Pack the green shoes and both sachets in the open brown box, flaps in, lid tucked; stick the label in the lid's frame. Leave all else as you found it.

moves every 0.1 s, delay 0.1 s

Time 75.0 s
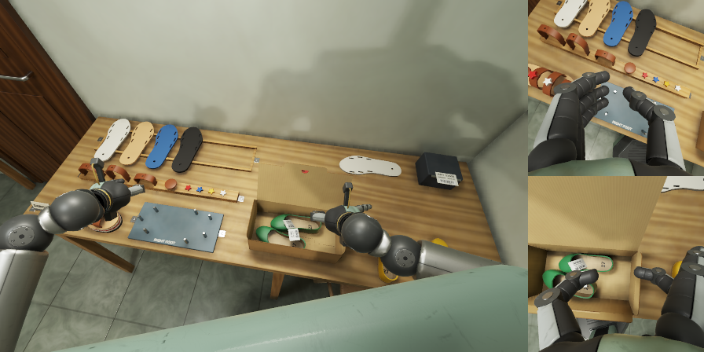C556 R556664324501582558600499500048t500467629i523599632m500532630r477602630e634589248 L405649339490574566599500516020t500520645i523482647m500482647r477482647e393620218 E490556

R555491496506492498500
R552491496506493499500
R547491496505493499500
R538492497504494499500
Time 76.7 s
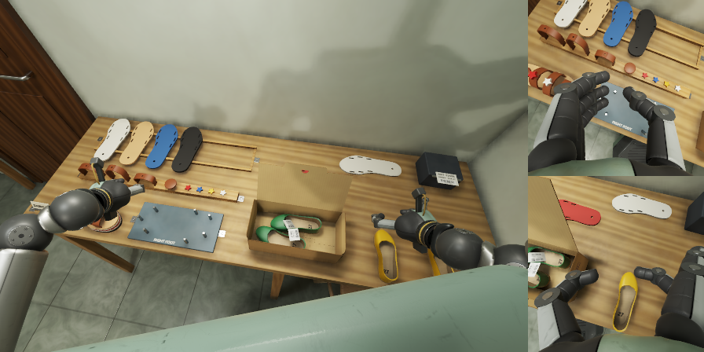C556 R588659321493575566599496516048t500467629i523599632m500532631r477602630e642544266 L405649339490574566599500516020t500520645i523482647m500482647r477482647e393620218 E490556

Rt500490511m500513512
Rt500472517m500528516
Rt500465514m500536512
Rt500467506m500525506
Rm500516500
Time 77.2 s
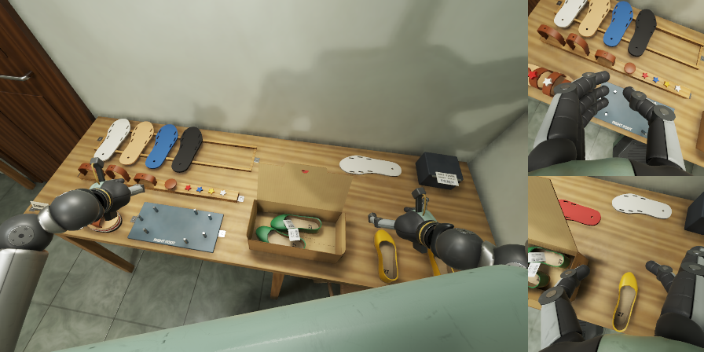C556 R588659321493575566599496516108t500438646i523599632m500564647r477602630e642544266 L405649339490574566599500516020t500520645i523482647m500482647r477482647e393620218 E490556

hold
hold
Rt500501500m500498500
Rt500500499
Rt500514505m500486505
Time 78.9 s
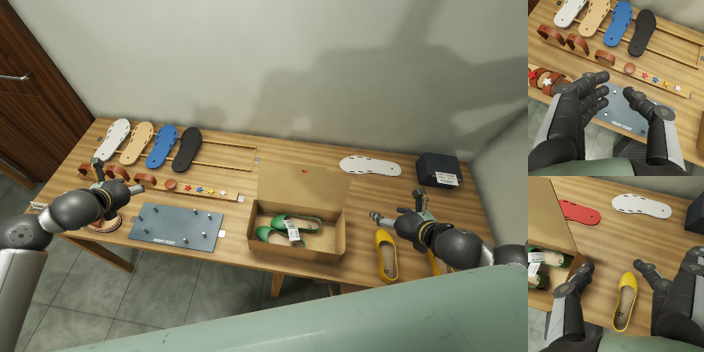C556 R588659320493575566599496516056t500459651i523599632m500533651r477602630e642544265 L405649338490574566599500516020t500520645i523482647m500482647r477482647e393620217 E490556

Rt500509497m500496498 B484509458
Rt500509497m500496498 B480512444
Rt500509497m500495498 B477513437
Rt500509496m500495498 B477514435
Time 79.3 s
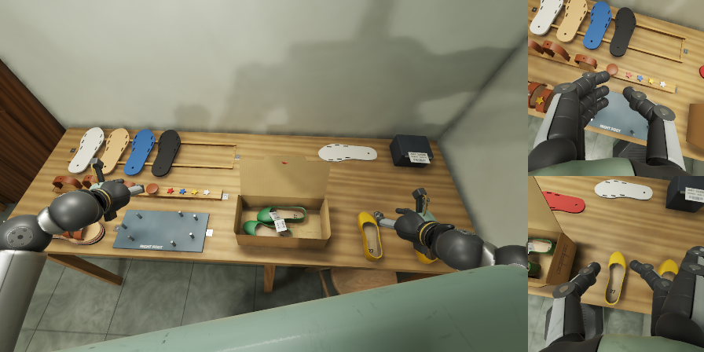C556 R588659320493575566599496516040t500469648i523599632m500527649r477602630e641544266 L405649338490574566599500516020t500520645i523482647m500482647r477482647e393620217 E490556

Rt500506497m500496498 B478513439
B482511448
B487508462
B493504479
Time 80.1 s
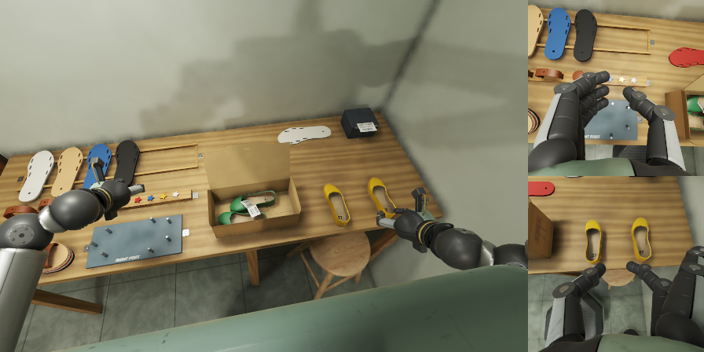C556 R588659321493575566599496516030t500475645i523599632m500523647r477602630e642544265 L405649339490574566599500516020t500520645i523482647m500482647r477482647e393620217 E490556

hold
hold
hold
hold
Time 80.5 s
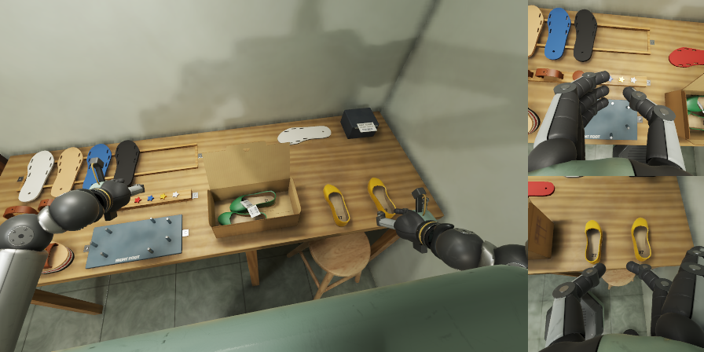C556 R588659321493575566599496516030t500475645i523599632m500523647r477602630e642544266 L405649339490574566599500516020t500520645i523482647m500482647r477482647e393620218 E490556

hold
hold
R492501504499500500500t500501500m500499500 L507504497500501498500e511507499
R482502511498500500500 L516509495499501496500e525515498
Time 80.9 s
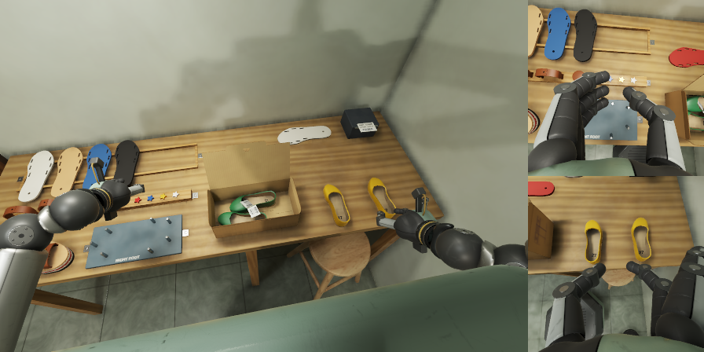C556 R587659321493575565599496516030t500475645i523599632m500523647r477602630e642545265 L406650338491574566599499515020t500520645i523482647m500482647r477482647e395621217 E490556

R473504519497500501500 L526515494498502494500e537520497
R467506524496501501500 L533519494498503492500e534517496
R464507527496501501500 L538522493498503491500e524511494
R460506528496500501500 L539523492498503490500e517507494
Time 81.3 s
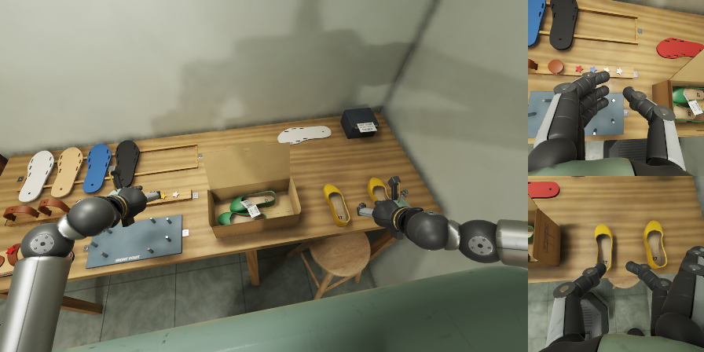C556 R573662332492578562599498515029t500476645i523599632m500522647r477602630e642566256 L420658336502577564599488512020t500520645i523482647m500482647r477482647e408628215 E490556

R459505528495499500500e472583489 L537524492497503491500
R459505527495499500500e460583495 L534523494497503492500
R460508526495500501500e449578503 L531523497496502494500
R458510526495500501500e439572509 L529524498495501497500
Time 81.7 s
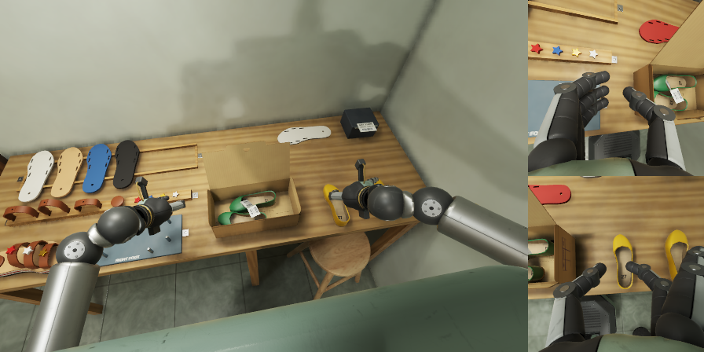C556 R557665345492582557599499516028t500476645i523599632m500522647r477602630e626601254 L436668334513579560597477509020t500520645i523482647m500482647r477482647e415630215 E490556

R460514520494500500500e435561510 L523520500495501499500
R462518512492499499500e438547509 L516515501496501500500
R470518504493499499500e450532505 L509508500497500500500
R479514499495500499500e464520500
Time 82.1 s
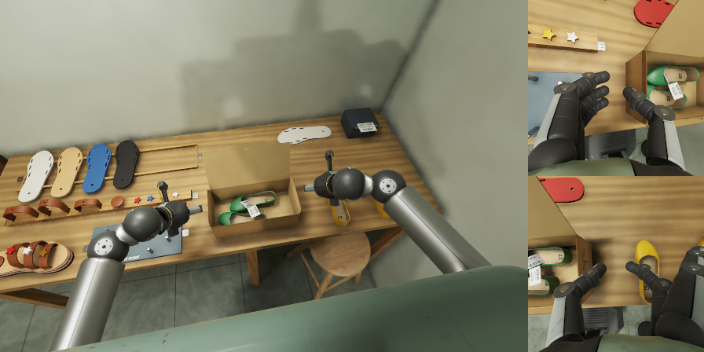C556 R542672352492587549599500517028t500476645i523599632m500522647r477602630e600622257 L443676334514583554597477510020t500520645i523482647m500482647r477482647e418631217 E490556

R489509497497500500500e480511499 L501499498
Re492504500
hold
hold
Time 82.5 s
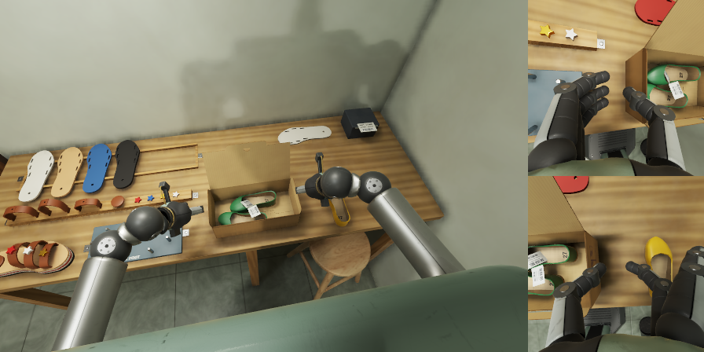C556 R539674351492588546599500517028t500476645i523599632m500522647r477602630e595625257 L444675334514583554597477510020t500520645i523482647m500482647r477482647e419631217 E490556

hold
hold
R495500498 L508498504
R489500497e492504499 L516497508500499500500
R486501497e487506497 L519498508
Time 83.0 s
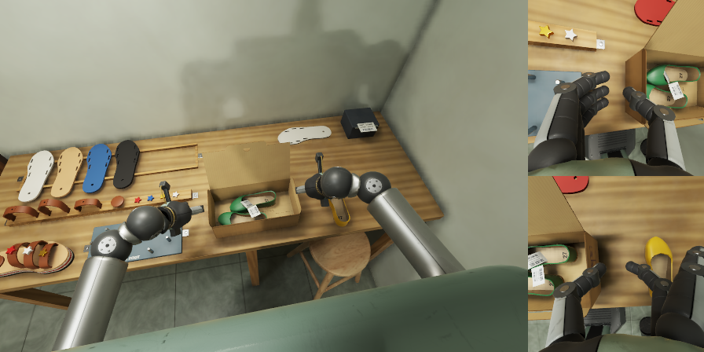C556 R538674351492588546599500517028t500476645i523599632m500522647r477602630e594626257 L446675336514583554597477510020t500520645i523482647m500482647r477482647e420632220 E490556

R485501497e487506496 L517501504
R484501496e489505497 L514501502
R484501496e490504498 L513501501t500501500
R487502497e494502500 L512502501
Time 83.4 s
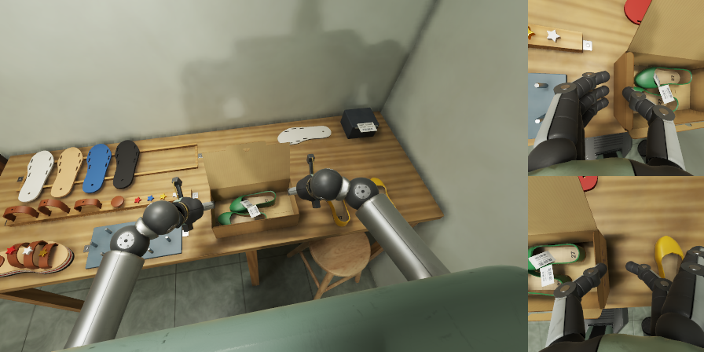C556 R531675350492588546599500517027t500478644i523599632m500522647r477602630e589628255 L453675338514583554597477511019t500519645i523482647m500482647r477482647e421632222 E490556

R490503498t500498501e498500502 L510504500t500502500
R495507498e503498504 L507507500
R498510499e507497505 L503510500
R500512499 L501513499t500502501
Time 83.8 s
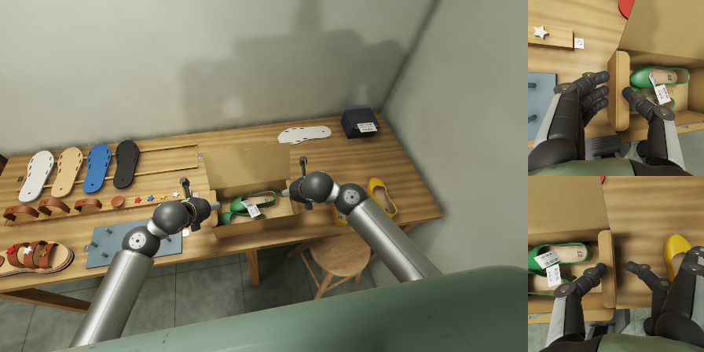C556 R527678350492588546599500517028t500477645i523599632m500522647r477602630e590627256 L457678338514583554597477510019t500519645i523482647m500482647r477482647e420632222 E490556

R502513499 L499513499
R503512500t500499500 L497511499501500501500
R504510500 L496510498
hold
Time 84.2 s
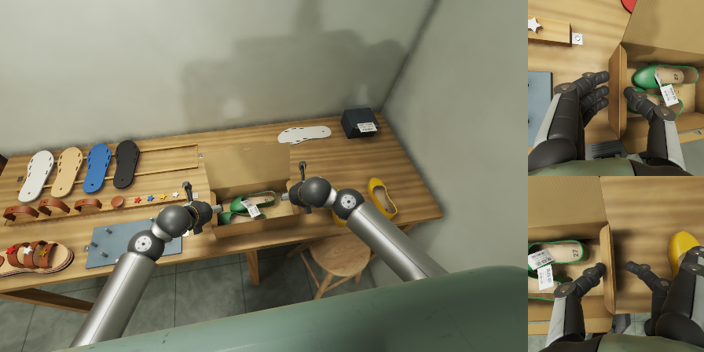C556 R528683350492588546599501517029t500476645i523599632m500522647r477602630e592626257 L456683338514583554597477510021t500521645i523482647m500482647r477482647e419631222 E490556

R501501499 L499502499
R500500499500500499500 Lt500499499
Rt500501500
Lt500498499
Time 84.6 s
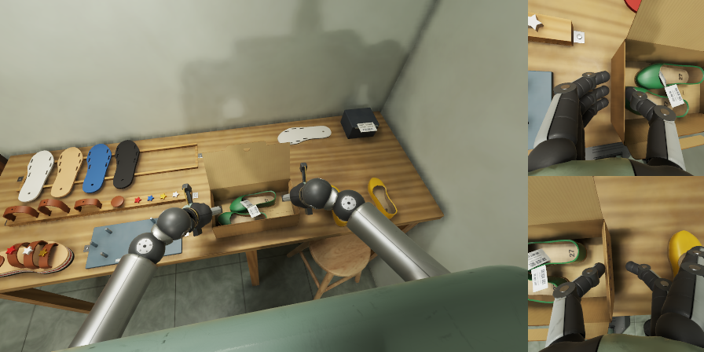C556 R528684350492588546599500517030t500475645i523599632m500522647r477602630e592626257 L456684338513583554597477510021t500521645i523482647m500482647r477482647e418631222 E490556

hold
hold
R500498499t500502499 Lt500498500
hold
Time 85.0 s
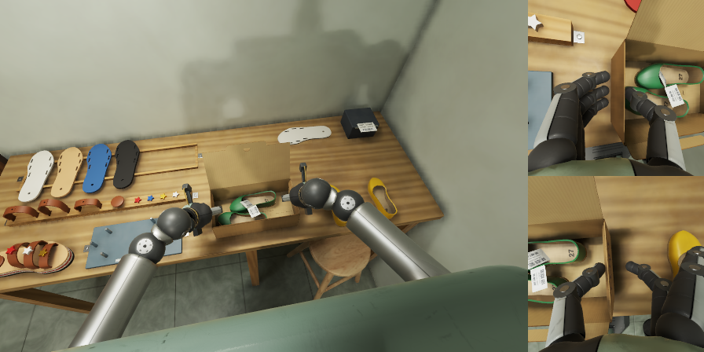C556 R528684350492588546599500517030t500475645i523599632m500522647r477602630e592626257 L456684338513583554597478510021t500521645i523482647m500482647r477482647e419631222 E490556

Lt500497500
R499499500
hold
R500499499 Lt500498499
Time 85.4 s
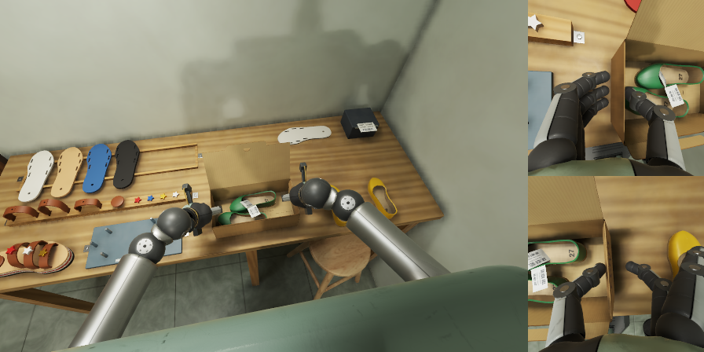C556 R528684350492588546599500517028t500476645i523599632m500522647r477602630e592626257 L456684338513583554597478510020t500519645i523482647m500482647r477482647e418631222 E490556

Rt500501500
R499494499 L501499499i500503500m500503500r500503500
R498485499 L503499499t500499500i500505500m500505500r500505500e499499503
R494477496501498499500 L503499500e499500503
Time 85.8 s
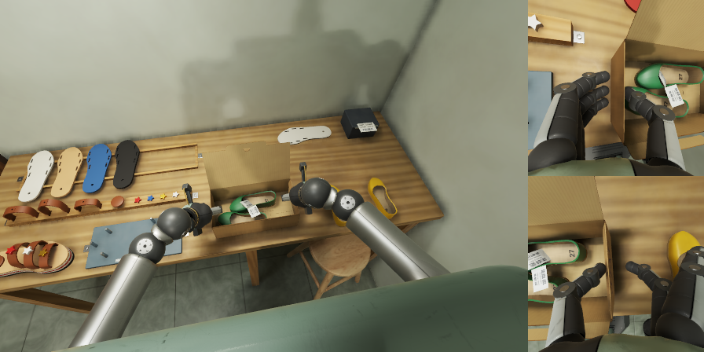C556 R528682350492588546599500517028t500477645i523599632m500522647r477602630e591627256 L456684338513583554597478510018t500519645i523483647m500483647r477483647e418631222 E490556

R490473492501494498500 Li500505500m500505500r500505500e500500502
R487476487501489496500t500499500 L500499499i500505500m500505500r500505500
R485484483501486493500 Li500505500m500505500r500505500
R483490481502484492500 Li500505500m500505500r500505500
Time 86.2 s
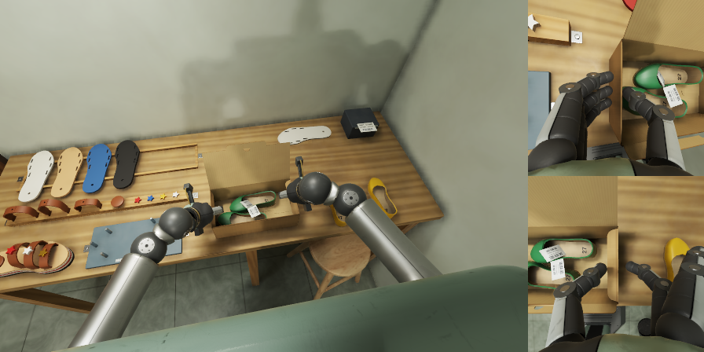C556 R524672346491588547596495528028t500477645i523599632m500522647r477602630e588628255 L457684338513583554597477510012t500519645i523489647m500489647r477489647e418631222 E490556

R482492482502484493500 Li500505500m500505500r500505500
R482493482502484493500 Li500503500m500503500r500503500
R482493482502484492500 Lt500495498i500501499m500501499r500501499
R482494482501483492500 Lt500489496i500503498m500503498r500503498
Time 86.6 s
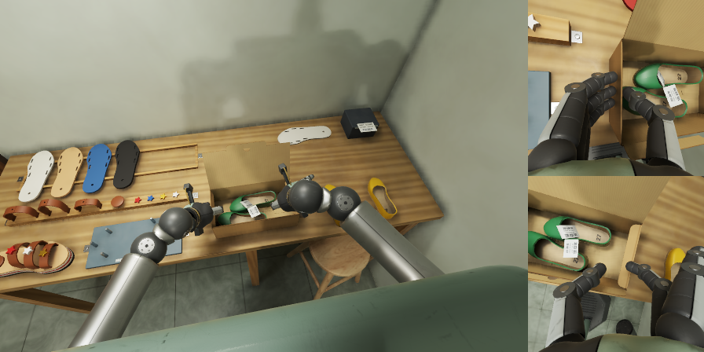C556 R516669338490587547585483550029t500476645i523599632m500522647r477602630e591627258 L457684338513583554597478510008t500519645i523494647m500494647r477493647e418631222 E490556

R481496482501483493500 Lt500484494i500506497m500506497r500506497
R479498482501484493500 Lt500486494
R479499484500484493500 L500500498t500488495i500505498m500507497r500509496
R478501484500483492500 L500501498i500505498
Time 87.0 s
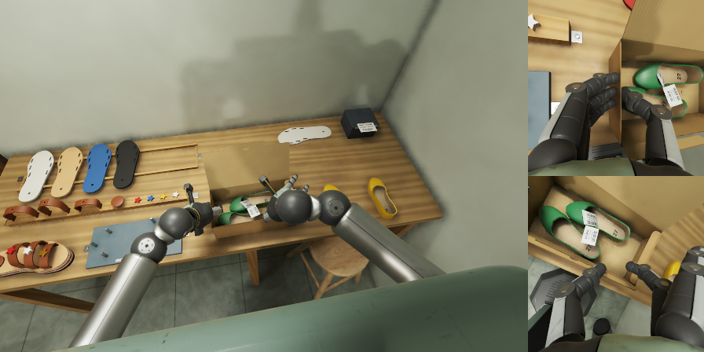C556 R507667331488588546568473569029t500476645i523599632m500522647r477602630e587627260 L457685338513583554597478510000t500513643i523496645m500495645r477493646e418631222 E490556

R478501484500484492500 L499502498501500500500
R479501485500484493500 L499503498
R479502485499485494500 L500503497501500500500
R483502488500488495500e481505503
